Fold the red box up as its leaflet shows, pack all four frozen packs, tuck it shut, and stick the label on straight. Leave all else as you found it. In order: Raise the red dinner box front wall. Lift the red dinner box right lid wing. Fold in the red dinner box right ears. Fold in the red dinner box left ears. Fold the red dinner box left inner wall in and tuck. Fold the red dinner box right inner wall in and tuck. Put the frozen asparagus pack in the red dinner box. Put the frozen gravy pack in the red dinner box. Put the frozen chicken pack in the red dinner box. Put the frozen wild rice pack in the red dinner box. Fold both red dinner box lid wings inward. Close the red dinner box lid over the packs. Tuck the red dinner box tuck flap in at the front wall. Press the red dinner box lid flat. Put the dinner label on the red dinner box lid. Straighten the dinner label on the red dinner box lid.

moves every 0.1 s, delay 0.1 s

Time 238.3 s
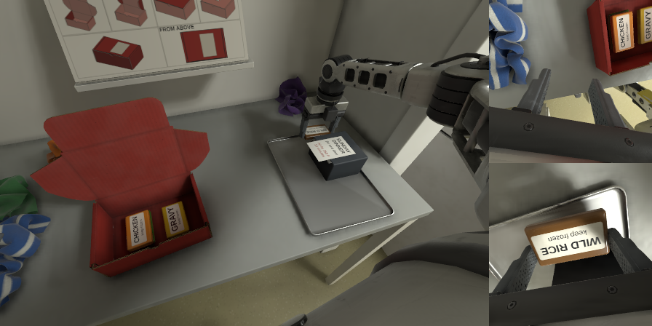C548 R556610390500600500598500518089e582538324 L397579285514597521599487494050e373529203 E476549

R501472500
hold
hold
hold
R483489484501490500500e509493497
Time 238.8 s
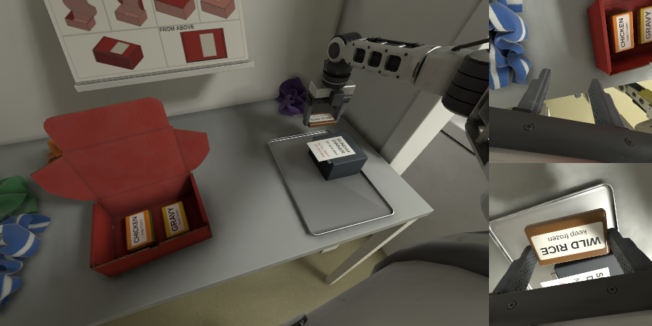C548 R556603389500600500598500519089e583535324 L397579285514597521599487494050e373529203 E476549

R466480468501480500500e517488491
R460483460500476500500e513490493
R461493457499476500500
R461499455499476500500
R460499452499477500500
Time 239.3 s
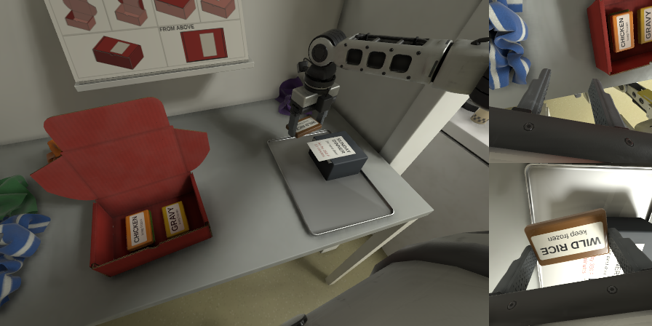C548 R536597368500600501582499557089e590532320 L397579285514597521599487494050e373529203 E476549

R459499450500477500500
R459499449500476500500
R459500450499476500500
R459500451499477500500e480501512
R457500454499477500500e473501515
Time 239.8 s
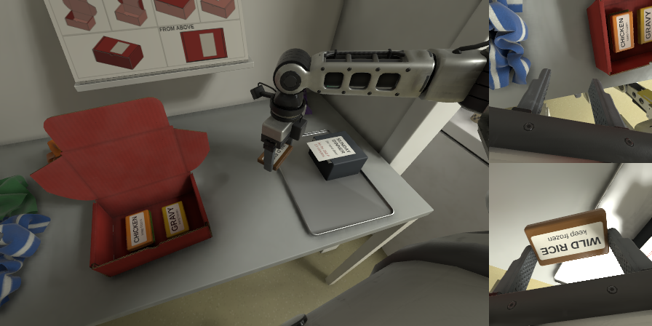C548 R514597341500600501549499587089e584533324 L397579285513597521599488494050e373529203 E476549

R456499457499476500500e464502517
R455500461499476500500
R453500466500477500500
R451500472500477500500
R448500479500477501500
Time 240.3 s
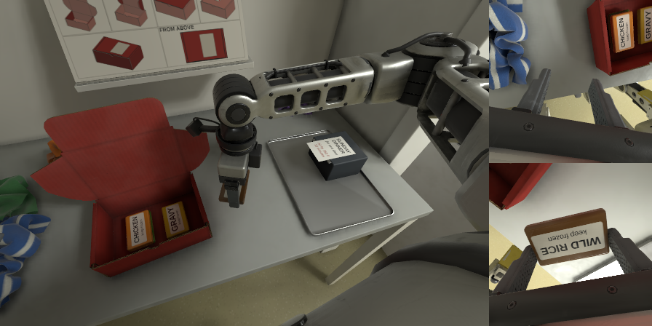C548 R489597321501600501506499600089e559535332 L397579285513597521599488494050e373529203 E476549

R439502488500478501500
R433506495500478500500e434501498
R439510499500478500500
R453516502500479501500
R475534502500487501500
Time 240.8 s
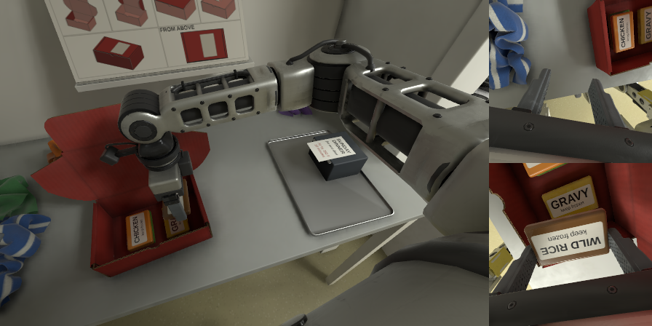C548 R456603317501600500462500593089e527538330 L397579285513597521599488494050e373529203 E476549

R493549502
R500541502
R501525501
R501517501
R501515501
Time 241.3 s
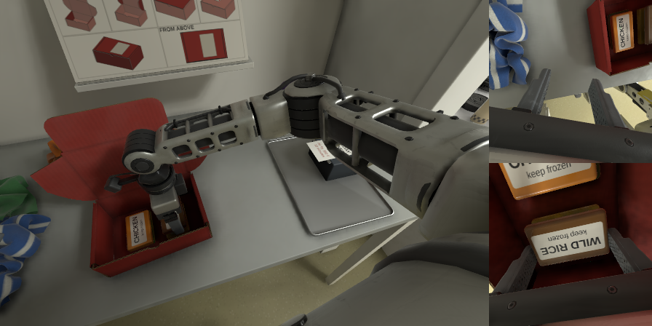C548 R455620317500600500461500592089e524548327 L397579285514597521599487494050e373529203 E476549

R501509501
R501502500500500500514
R501502500501500500510
hold
R500500500500500500500
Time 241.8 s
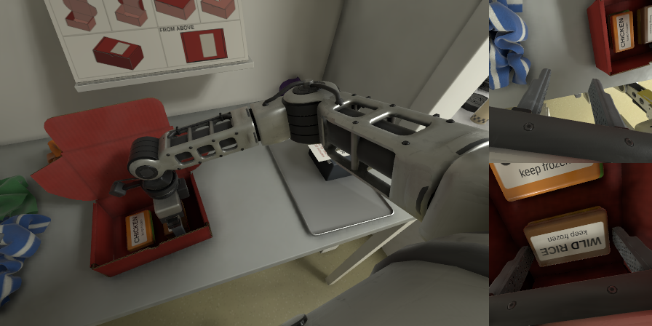C548 R455622317500600501461499592099e524549326 L397579285514597521599487494050e373529203 E476549

hold
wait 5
R501499499
hold
hold
hold
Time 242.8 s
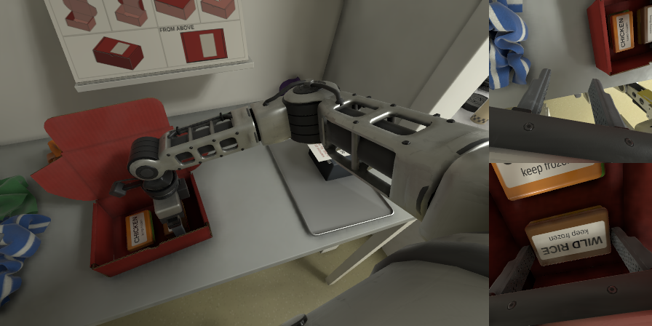C548 R455622317500600500461500592099e525549326 L397579285514597521599487494050e373529203 E476549

R500482500e501488504 L499496516500516500500
R500464500e502479507 L499493531501532500500
R500457502e503477507 L499492537501537500500
R502459501500503500488e504479506 L498491537501537501500
R512466502500516500500 L498491536502537501500e507497548
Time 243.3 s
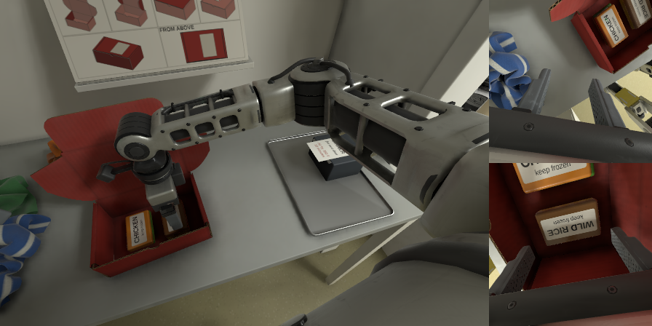C548 R456605317500600501463499593091e526540329 L396576300523597513583488445050e373530222 E476549

R523475504499530500483 L498492535502537500500e510496548
R528479506499536500500 L498492536502537500500e514496548
R529480505500537500488 L498492533502534501500
R528479505500537500500 L499495520501521501500
R528479505500537500488
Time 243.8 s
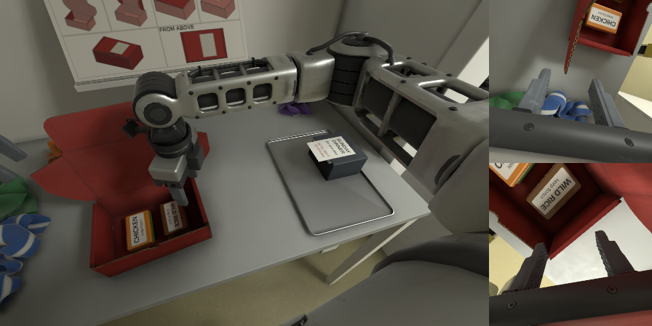C548 R470592320499600501526500597062e541534333 L395571317527596500537489408050e380528245 E476549

R528479505500537499500 L499500500501501501500
R525479507499532500500
R514482516498508503500 L499500500500500500500
R502485525499482506500e516492499
R495486529499470508500e511493499
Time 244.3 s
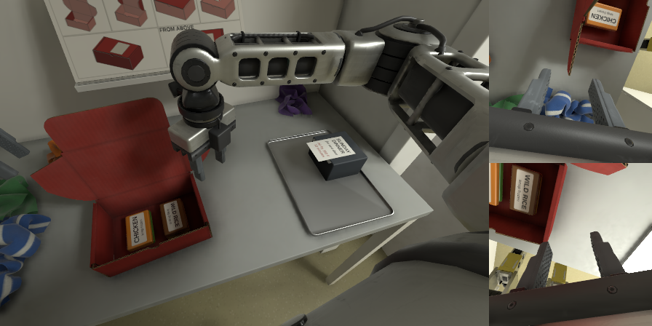C548 R480582328495600499551503586050e554531333 L395572317526597500536490407050e380528245 E476549

R494486530499468508500
R495486529499468508500
R495485529499468508500
R495485529499468508500
R496487526499471508500
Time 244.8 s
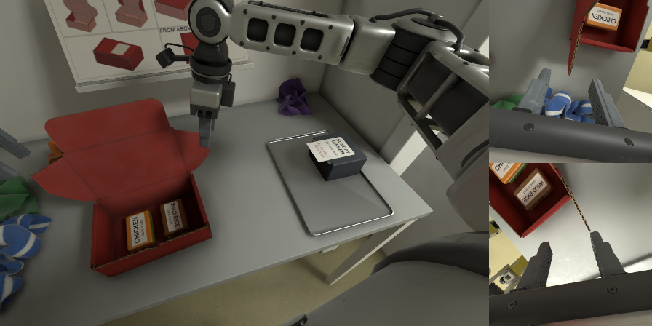C548 R477574344483598489492510599050e556530333 L395572317526597500536490407050e380528245 E476549

R498492516500482505500
hold
hold
R500500500500500500500
hold
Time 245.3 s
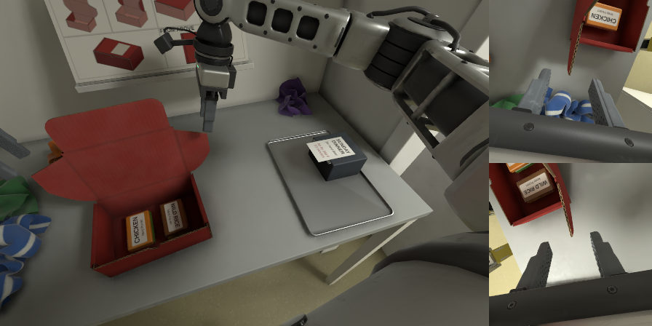C548 R476572348480597486476509597050e555530333 L395572317526597500536490407050e380528245 E476549

hold
E503500
E520500
E549500
E579500
E596500
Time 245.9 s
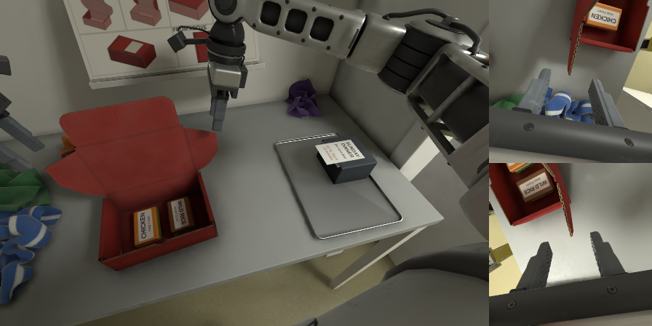C548 R490572350479597488488510599050e566530326 L405572328526597497525490404050e382528259 E482549

E593500
E568500
hold
hold
hold
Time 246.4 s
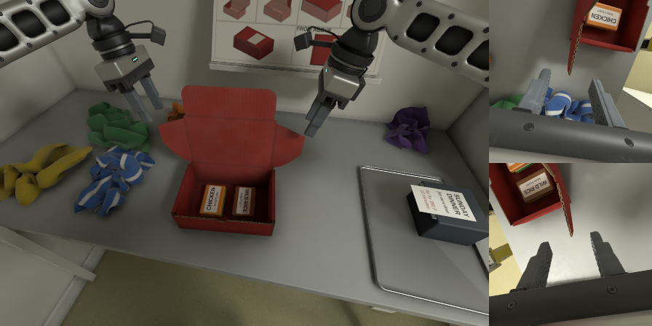C548 R534572344476597497526510596050e596530293 L448572357523597487486490401050e400528302 E505549

hold
hold
hold
R498502500 L502502499
R490511502 L509511498500498500500
R482521504500501500480 L515521496500497500480
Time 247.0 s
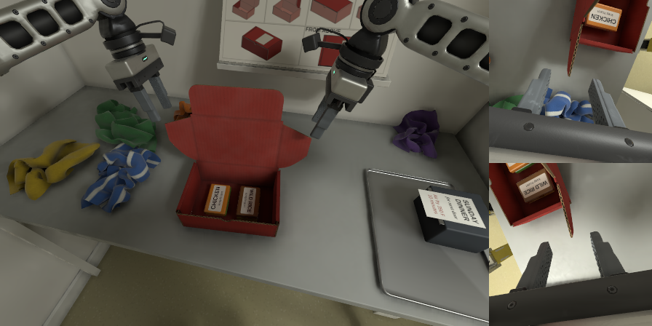C548 R534574344476597497527509596050e595531293 L451574357523597487486490401050e401529303 E505549

R484528503 L513527496500498500500
R490528500500500500460 L509528496500499500460
R495518499500500500460 L505517497500500500478
R499506500500500500460e500500500
R500500500500500500466e501496500 L500500500
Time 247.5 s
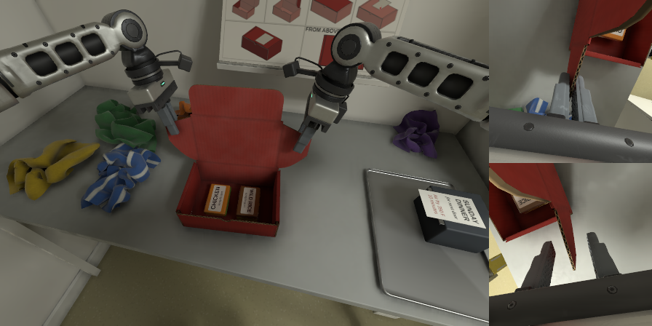C548 R529584345476597497528510596012e592535295 L455584355523597487488490401005e402534303 E505549

hold
hold
R500500499500503500500 L500500499500497500500
R498499495500516498500 L500499495500485502500
R496499491500529497500 L500499490500472503500
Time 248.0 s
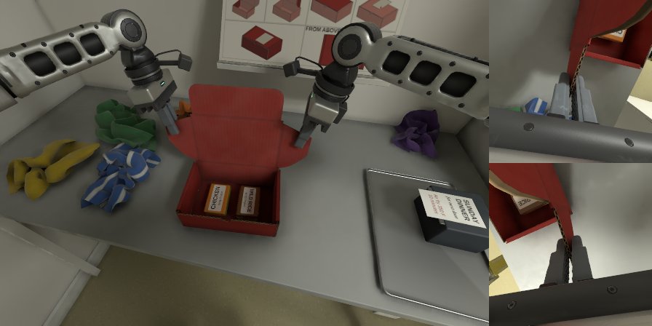C548 R528584343478597501543509590006e593534294 L456584353523597491504490401006e400534301 E505549

R493499489500535497500 L501499488500467503500e484496489
R492499489499537497500 L502499488500466503500e486493490
R491498491499537497500 L504498488500466503500e490497492
R489498492499536497500 L506498489500465504500e494498495
R488499493500536497500 L508499490500465503500e499497499
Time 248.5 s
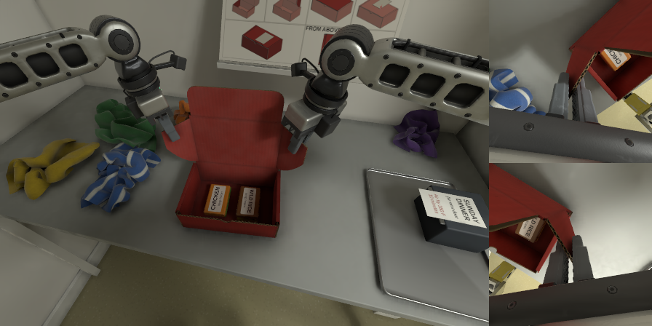C548 R524583338487599512588506548007e593533295 L457583348518598504559493420006e394532297 E505549

R487499495500537496500 L509499491501466503500
R486499497499537496500 L510499492501466503500
R486500498499537497500 L511499493500465503500
R487500500500537497500e474497512 L511499495500465503500
R488500501500534497500e474496511 L512499496500465504500
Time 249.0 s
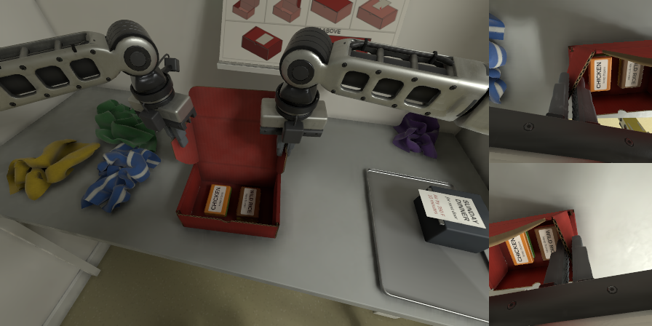C548 R517583337504599514598499479006e581532300 L462583344506599513596498472006e397532299 E505549

R492500500500521498500 L512499497500465504500
R497500500 L511500499501468503500e519495513
R499500500500501500500 L507500500501480502500e512496508
R500500500500497500516 L502500500500496500516
R503498500500483502500 L496498501499516498500
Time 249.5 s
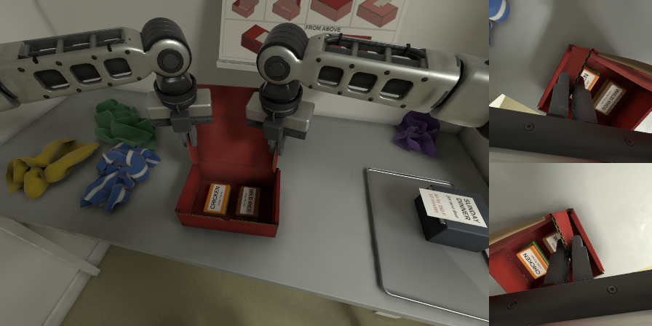C548 R515582337508599513593497463015e577531302 L466582343495599514599503514020e404530304 E505549

R508495500500470503530 L492495501499530497524
R515485499500474503500 L486485502500526497500
R519476498500487502515 L481476503500513498516
R520470496498507502500e518483492 L479470502498493499500
R519470495496524503500 L480470500495476498500
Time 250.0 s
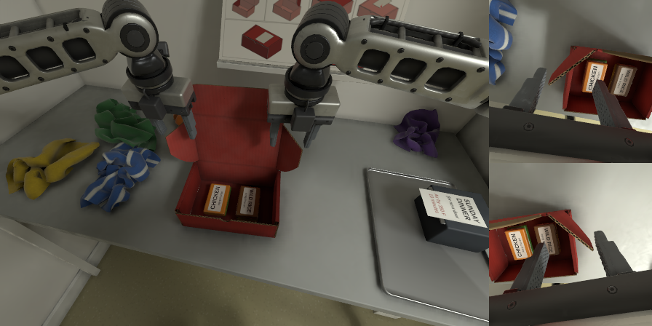C548 R524571336499599513599503485060e588527298 L457571344503599512600498492060e396527299 E505549

R517481497491530510500 L483481502489470492500
R515494501488530519500 L485495506483470485500
R516501507487530522500 L487501511481470482500
R517501511486529523500 L487501514482470481500
R516501515487529523500 L487501516482471481500
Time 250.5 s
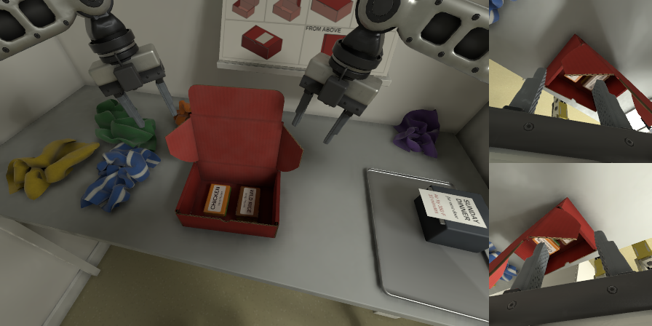C548 R532568338471596499574522436060e599531290 L450568348528596492586478546060e392529295 E505549

R516501517487529523500 L488501518482471481500e498507498
R514502517487529523500 L491501519482471481500e499506499
R512502516487529523500 L492502518482471481500
R508502514487529523500e515514480 L495503516482471482500
R504506512488528521500 L499506513483472483500
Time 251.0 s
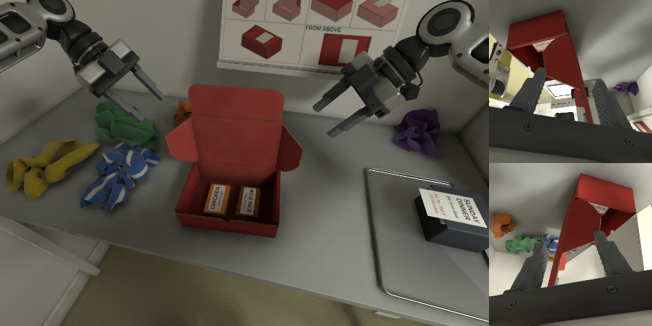C548 R539569347433574504516521404060e608540281 L445569358567574488538480590060e391534294 E505549

R498523508492518514500 L505522508489482488500
R493536505497508506500 L508537504495492495500
R494527503499502502500 L507528502
R498510500
L500500499501500500500
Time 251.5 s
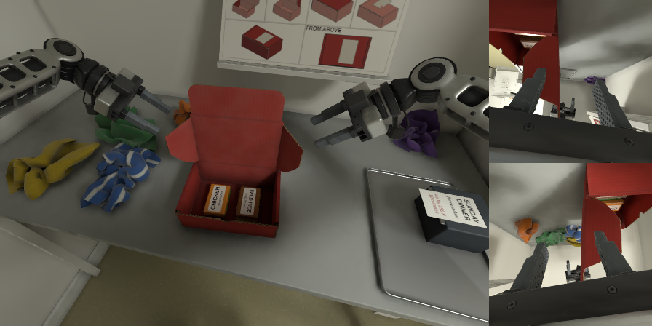C548 R538580349424564511497514401060e608548277 L448580360576565493520487597060e392541293 E505549

hold
R498500500 L501501499
R489501500 L511501497500501500500
R479501499 L520501494501502500500
R477500493500499499500 L521501489501504500500
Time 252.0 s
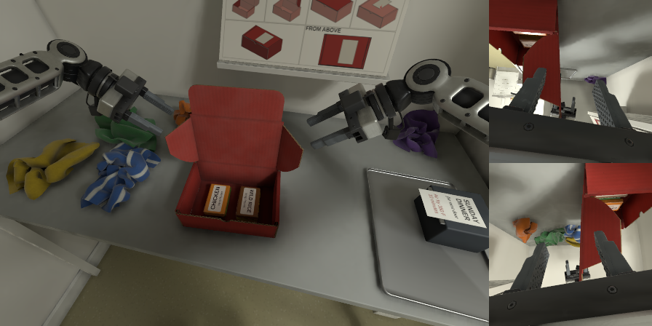C548 R533581349425565511497514401060e607548279 L452581359576565493521486597060e392541293 E505549

R479499487500496499500 L517500484500506501500
R480500485500491499500 L515499480500509502500
R479501485500488499500 L516500480500512502500
R477502486500487498500 L518502481500513501500
R477503488499487498500 L519503482500513501500
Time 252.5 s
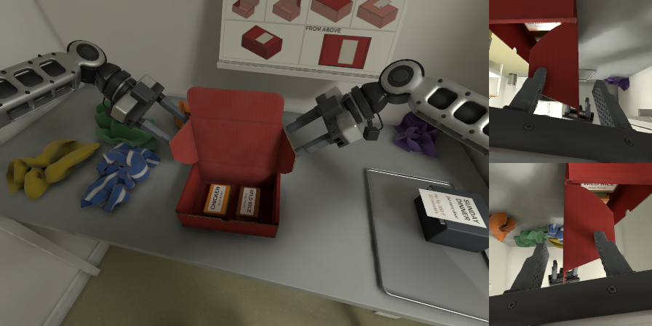C548 R521581341426567499514514402059e603549283 L462581349572567480539486591060e393542294 E505549

R477504490499488498500 L520504484500512502500
R478505492500490499500 L520505487500510502500e510500508
R486504496500494500500 L513504492500506501500e507497507
R495503498501498500500 L504503496501502500500e500499500
R498507491505500499500 L500507491505500499500
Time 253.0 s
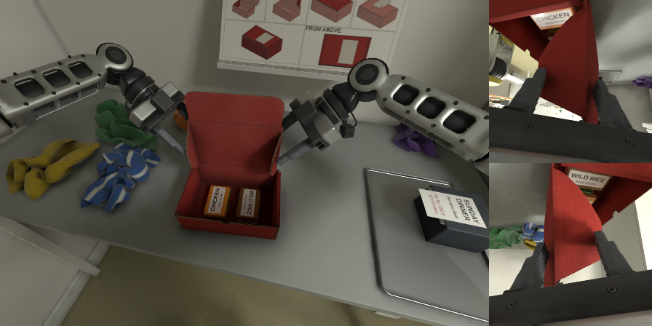C548 R513583338428568488529513405060e596550288 L469583343566569470552486584061e397542297 E505549

R497513484510500498500 L498513484510500498500
R498516481515500498500e519503482 L497516481514500498500
R499519483517500498500 L496518483517500498500
R501521485518500498500 L495520486519500497500
R502520487518500498500 L495520488517501495500
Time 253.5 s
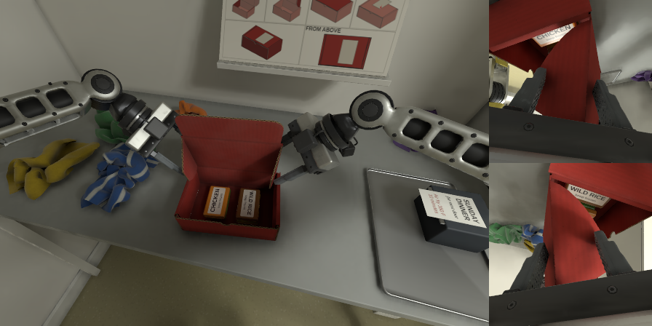C548 R512593329431571510530541414060e605552278 L467593334570571492551459575061e385544284 E505549

R502514491512500498500 L496516492505506489500
R501507496505500499500 L497510496494511482500
R500504499502500499500 L499507498488514478500
R500503499502500499500 L501505498486515478500
R500502499503500500500 L503503498486516478500
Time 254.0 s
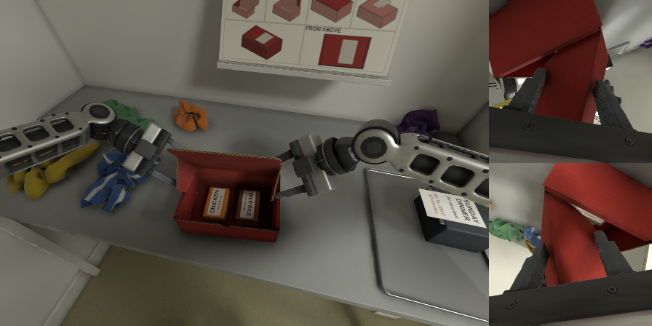C548 R513596327432571517531549419060e608554274 L466597332586540467550450571061e390554285 E505549

R504502498502501500500 L503503498488515480500
R521499495500503502500 L502506498495509487500
R538493490498504503484 L501511497502503495500
R535479484496499499500 L501513497504501500500
R521467479494491494481 L501516497
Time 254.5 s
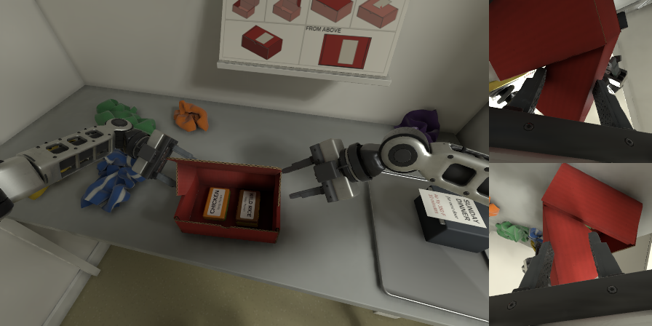C548 R526590321432572516531547417030e616549265 L467599332587524457549444567060e400562291 E505549

R510457476492486491500 L501517498
R505452474492483491488e499476514
R496462480495479494500e493482521
R485476490499474498493 L500515498501500503500
R466485502502469501500
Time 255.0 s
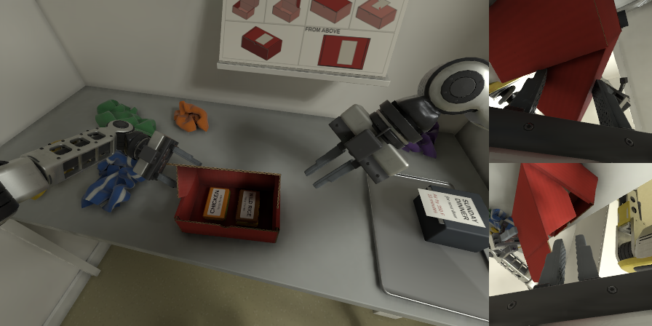C548 R525572311440579489561536430006e614540273 L467600332587522456548444567059e401562291 E505549

R450489509503467504494
R444493509501472505500
R445494506498479505500
R447495500494488504500
R449495494489496503500
